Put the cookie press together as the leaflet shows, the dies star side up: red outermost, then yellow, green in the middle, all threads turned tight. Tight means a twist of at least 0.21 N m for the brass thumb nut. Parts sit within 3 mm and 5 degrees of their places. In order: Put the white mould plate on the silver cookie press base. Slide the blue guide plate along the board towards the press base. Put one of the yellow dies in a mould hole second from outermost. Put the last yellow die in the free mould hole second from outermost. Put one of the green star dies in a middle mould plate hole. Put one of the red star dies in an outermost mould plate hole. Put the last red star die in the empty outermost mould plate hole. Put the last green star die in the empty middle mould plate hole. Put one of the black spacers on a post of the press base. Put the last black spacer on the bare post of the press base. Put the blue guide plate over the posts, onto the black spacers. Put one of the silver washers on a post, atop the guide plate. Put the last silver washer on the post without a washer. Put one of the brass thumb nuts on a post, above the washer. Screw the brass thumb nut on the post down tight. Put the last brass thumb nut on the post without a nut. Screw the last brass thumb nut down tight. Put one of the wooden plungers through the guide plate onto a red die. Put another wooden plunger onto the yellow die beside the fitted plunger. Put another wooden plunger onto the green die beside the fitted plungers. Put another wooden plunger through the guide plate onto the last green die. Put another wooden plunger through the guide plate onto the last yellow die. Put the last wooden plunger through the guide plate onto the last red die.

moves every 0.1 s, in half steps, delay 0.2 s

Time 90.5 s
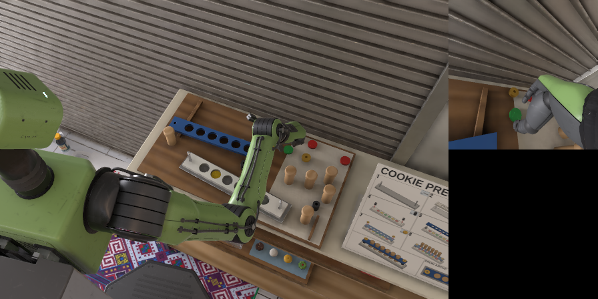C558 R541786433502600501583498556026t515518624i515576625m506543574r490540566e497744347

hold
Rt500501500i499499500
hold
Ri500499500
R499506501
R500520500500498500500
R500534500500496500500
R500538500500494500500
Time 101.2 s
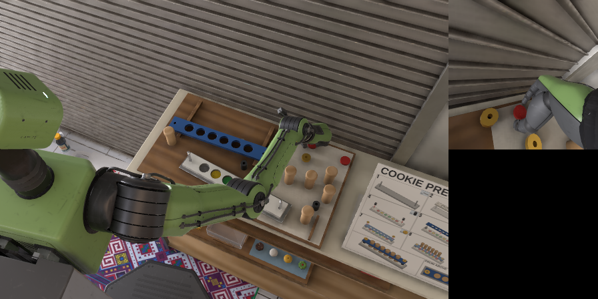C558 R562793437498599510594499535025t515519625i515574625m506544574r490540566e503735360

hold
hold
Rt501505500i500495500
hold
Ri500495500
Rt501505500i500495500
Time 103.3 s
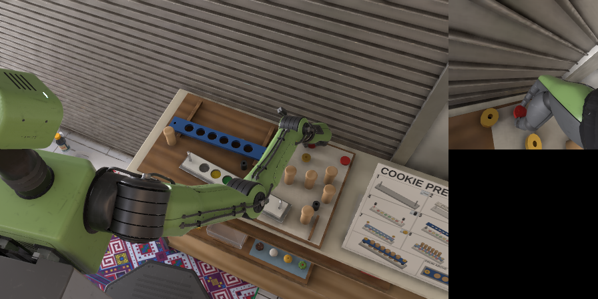C558 R562791437498599510594499535016t515524625i515566626m507544567r490541560e503735360

R407484517496478501500
R394494515493472501500
R393498511496472501500
R393496503496472501500
R393492497496472501500
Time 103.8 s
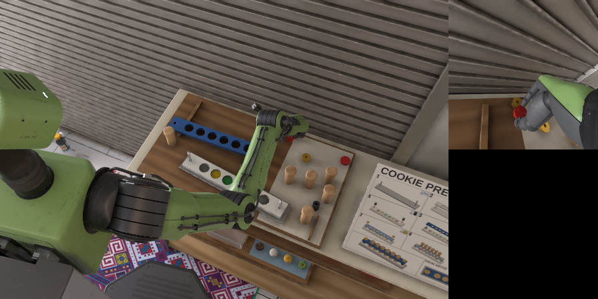C558 R540785440496600506586500551016t514524625i515566626m507544567r490541559e497742355

R391486493499472501500
R391484487500474503500
R395480480500474503500
R398476472500474503500
R401472466500474503500
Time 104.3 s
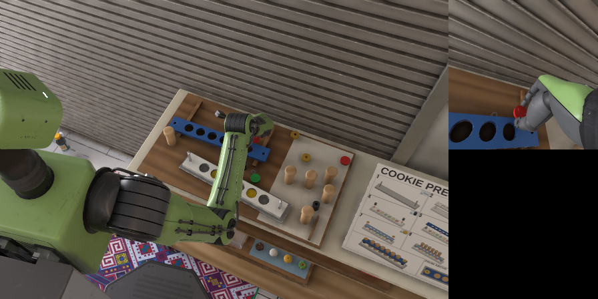C558 R512781437494600503570502572016t514524625i515566626m507544567r490541559e484750348

R404468460501476501500
R410464455501476501500
R415460449503478503500
R418468443503478503500
R424484438504478501500
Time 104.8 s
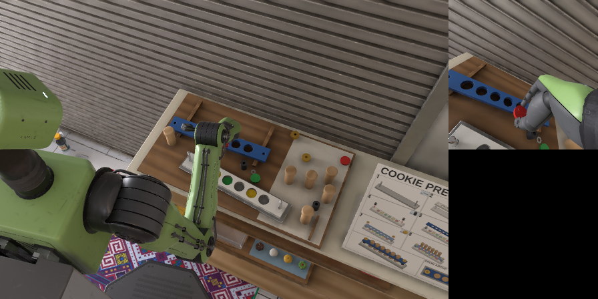C558 R486772426492600503551501586016t514524625i515566626m507544567r490541559e470756338

R441520449504484501500
R466564469501490501500
R486582489
R496572499
R497546500
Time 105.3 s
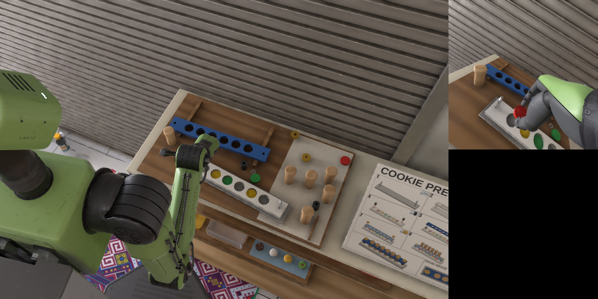C558 R472776413491599505538499592016t514524625i515566626m507544567r490541559e456758323

R497520500
hold
R500502500
hold
hold
R501506501
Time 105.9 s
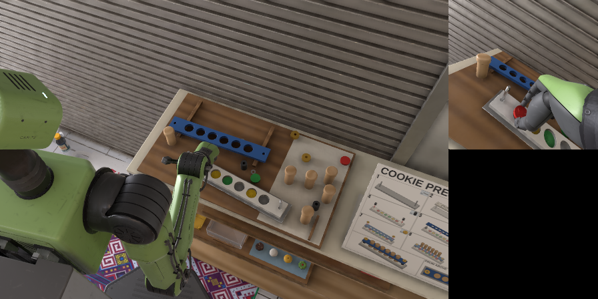C558 R471784413490599505538499592016t514524625i515566626m507544567r490541559e454758319

R506508503t499507499i501492498
R504510504500502500500
R503512503
hold
hold
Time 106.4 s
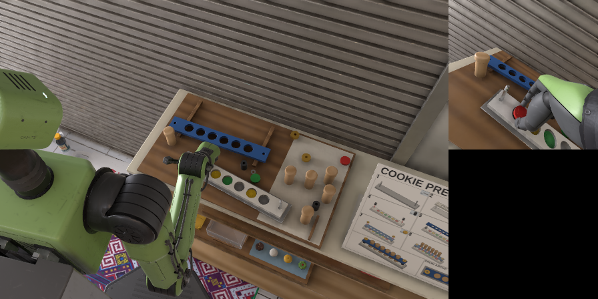C558 R472785414491599505539499592016t513523625i515565626m507544567r490541559e455758319

hold
Rt501504499i501496499
Rt501500500i500500501
R500504500t500498500i500502500
Rt500497500i500503500
Rt500496500i500503499
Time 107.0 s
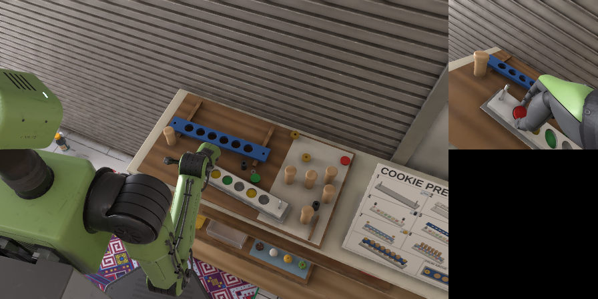C558 R472786414490599505539499592018t513522625i515567626m507544567r490541559e455758319

Rt500493500i500507500m500500502r500500502
Rt501494500i500506500m500499503r500499504
Rt502499500m500500505r500499505
Rt502502500m500500505r500499504
Rt501503500
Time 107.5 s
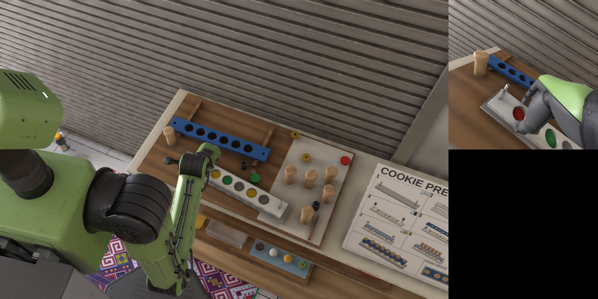C558 R472786414490599505539499592028t513516625i515574626m507543569r490541562e455758319

hold
Rm500500501r500500501
R500484500
R500452500
R506428508500502500500
R520420520497506500500
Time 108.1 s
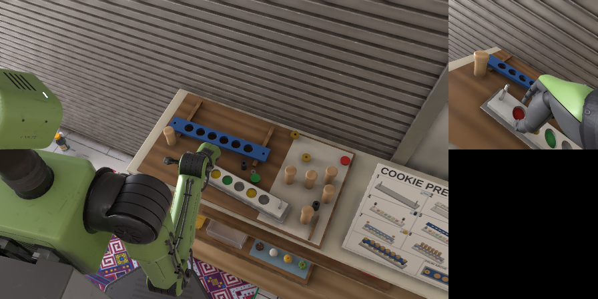C558 R472785414491599505539499592025t515519625i515575626m507543574r490540566e455758319

R540446534494512500500
R562496548493518499500
R578530555493522499500
R585540551493524499500
R590540543496526499500
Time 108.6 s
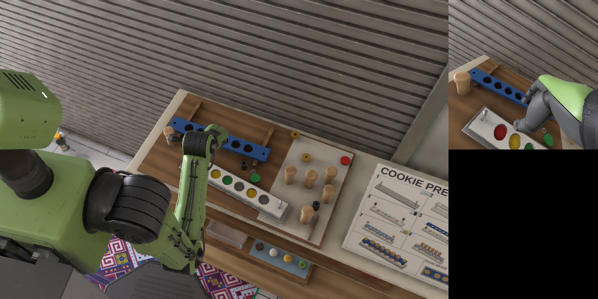C558 R481771421491600503547502588025t515519625i515575626m507543574r490540566e465757333

R596538537497526497500
R600534533497526497500
R603530527499528496500
R606524519500528497500
R606520513500528497500
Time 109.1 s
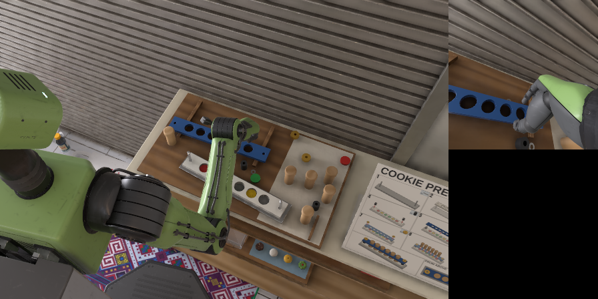C558 R506781432493600499567505574025t515519625i515575626m507543574r490540566e480752344

R607514506501528496500
R609510502501528496500
R609508496501530496500
R607504489503530497500
R606500482504530496500
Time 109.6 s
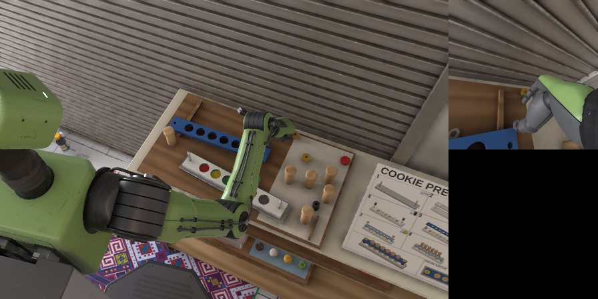C558 R535785436495600501584504554025t515519625i515575626m507543574r490540566e494744352

R606496476504532496500
R605494472506532497500
R602490466506532497500
R598490459506530497500
R593492455506530497500
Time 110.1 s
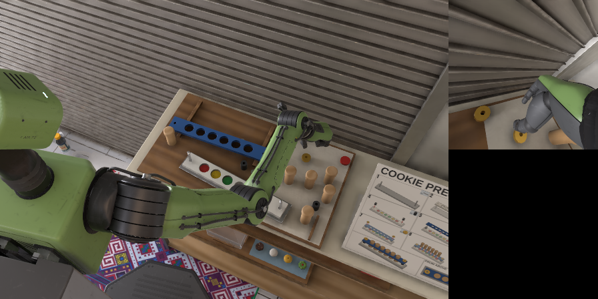C558 R564785431498600505596501527025t515519625i515575626m507543574r490540566e506735357

R576504460506522497500
R550520473504510499500
R524522484501504499500
R507512493
hold
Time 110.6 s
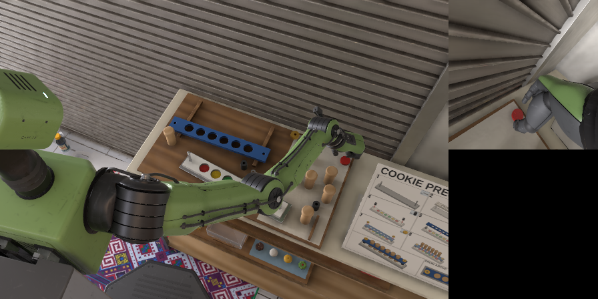C558 R586785422501599510600499505025t515519625i515575626m507543574r490540566e513726359

R499502501
hold
hold
hold
R500514503500496500500
R500526503500494500500
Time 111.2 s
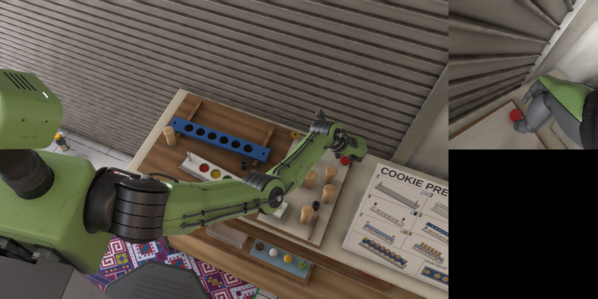C558 R587786421501599510600499504025t515519625i515575626m507543574r490540566e514725359

R499528504500494500500
R500526503500494500500
R500524503500494500500
R500522503500494500500
hold
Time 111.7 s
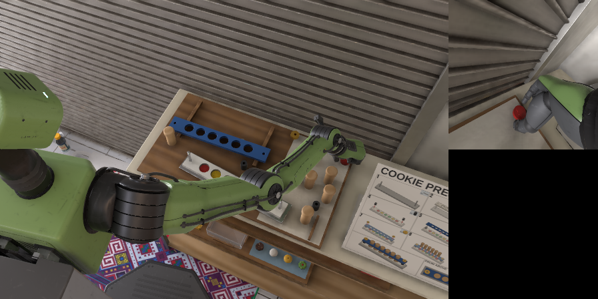C558 R587792421500599510600499509025t515519625i515575626m507543574r490540566e513725361

hold
R500506500
Rt501501500
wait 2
Rt501506500i500494500
hold
Ri500493500
Rt500507500i500493500
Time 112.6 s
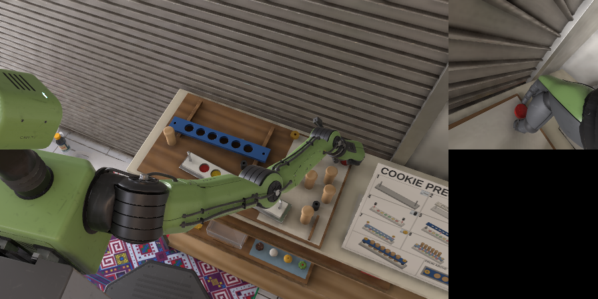C558 R587793421500599510599499511024t515519625i515574626m507543574r490540566e513724363

Ri500493500
R503508500t500508499i500493499
Rt501507498i500495498
Rt502510498i501494498m500500497r500500497
hold
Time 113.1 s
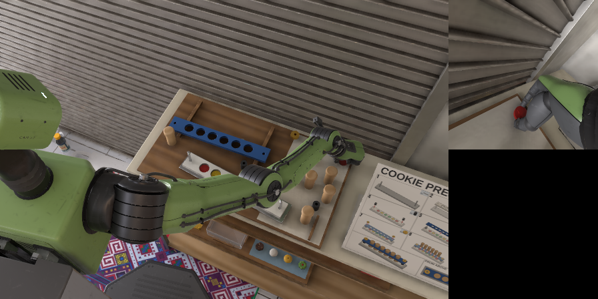C558 R587793421500599510599499511018t514521625i515565626m507543574r490540566e513724363

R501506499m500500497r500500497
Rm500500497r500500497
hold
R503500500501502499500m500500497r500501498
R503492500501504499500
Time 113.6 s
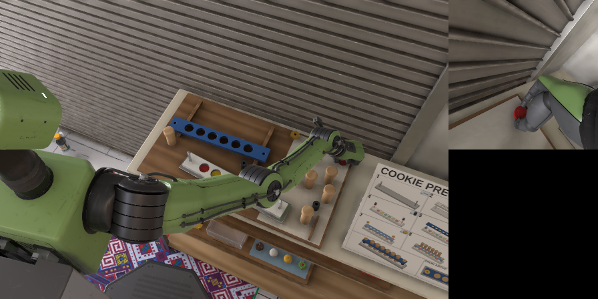C558 R587793421500599510599499511018t514521625i515564625m507544570r490540562e513724363

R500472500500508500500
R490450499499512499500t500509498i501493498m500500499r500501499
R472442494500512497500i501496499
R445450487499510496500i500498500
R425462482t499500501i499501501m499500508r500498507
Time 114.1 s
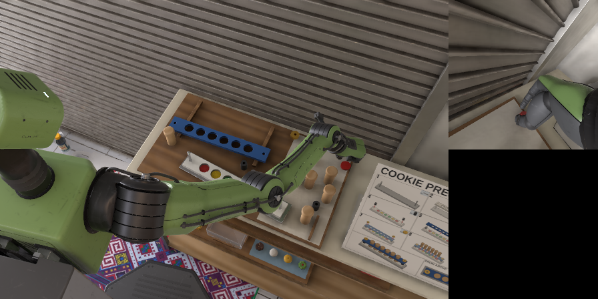C558 R586787421501599510600498505006t516530623i516559624m507544567r490541560e513726358

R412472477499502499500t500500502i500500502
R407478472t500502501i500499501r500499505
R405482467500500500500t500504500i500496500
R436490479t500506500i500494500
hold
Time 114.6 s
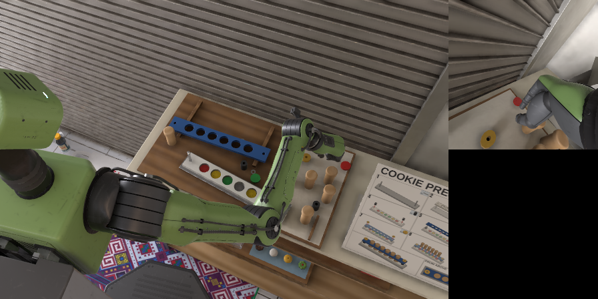C558 R566775415505599510600495500004t515532624i516558626m506543574r490540566e511736340

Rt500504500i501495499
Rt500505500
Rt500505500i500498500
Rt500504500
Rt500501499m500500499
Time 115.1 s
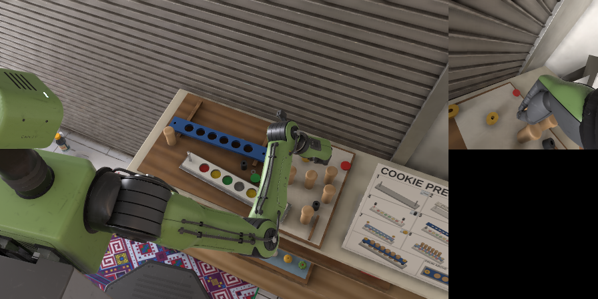C558 R558774412505599510600495501000t515538625i517552625m506544575r490540566e510738335

Rt500494500i499507501
Rt500478503i499520503
Rt500465502i498543500
Rt501461499i498542497
Rt500469496i500528496
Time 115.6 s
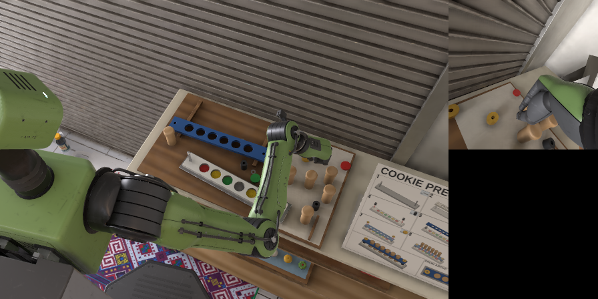C558 R558774412505599510600495501005t515533626i516560627m506544574r490540566e510738336

Rt500481496i501514497
Ri501506498
hold
hold
R524514510t500504501i500496501
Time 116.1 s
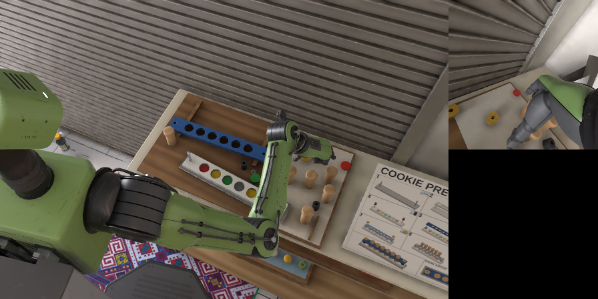C558 R558774412505599510600495501070t515489623i515604624m506544574r490540566e509738336

R552528518497498500500t500511501i500489500
R574540523496498501500t500514501
R583546521497498503500t500512498i500494498
R583550513497498503500t500510493i500491487
R578552504497496503500t501512485i501488482
